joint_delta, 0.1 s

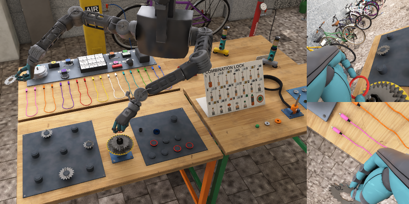R joints 44 103 -66 83 70 -47 -122, 387 -852 206, 48 -83 -30, -15 25 -96, 0, tips 15 40 123, 23 52 125, 6 52 124, -10 43 56. L joints 98 5 -116 71 61 -33 67, 673 -109 180, 17 -15 -97, -88 42 -22, 23, tips 16 -20 107, 17 -72 108, 6 -45 62, -10 -43 56. Torso joints 383. Base. Camera 1690 256 1303, -74 -14 -65, -20 98 2

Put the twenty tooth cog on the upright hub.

R500500500500499501501500t501517493i498493496m499494498r500499501 L465497492492439514543485t500494498i501508497m500500500r500500500 B500500500
